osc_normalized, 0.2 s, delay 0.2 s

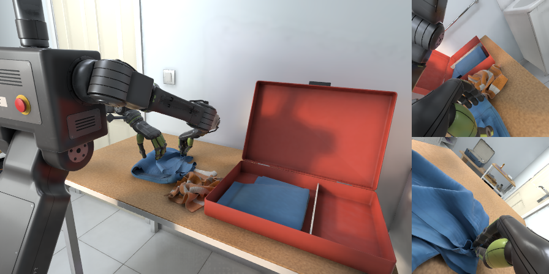R 567 -170 33, 2 14 -99, 0 99 14, 0, tips 13 47 122, 21 56 127, 2 54 127, -13 47 121, -27 49 109. L 297 -153 119, -1 -14 -99, 7 99 -14, 49, tips 15 -15 125, 21 -78 125, 4 -79 125, -13 -79 122, -28 -81 110. Base. Camera -439 -643 501, 89 32 -33, 35 -94 4

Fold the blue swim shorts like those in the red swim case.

[0.011, -0.013, 0.007, -0.012, -0.078, 0.074, 1.00, 0.000, 0.000, 0.000, 0.000, 0.000, 0.000, 0.000, 0.000, 0.000, 0.000, 0.000, 0.000, 0.000, 0.000, 0.000, 0.125, -0.033, -0.122, -0.074, -0.001, 0.021, 0.11, 0.000, -0.028, 0.000, 0.000, 0.022, 0.000, 0.000, 0.000, 0.000, 0.000, 0.007, 0.000, 0.001, 0.012, 0.000, 0.000, 0.000, 0.000]
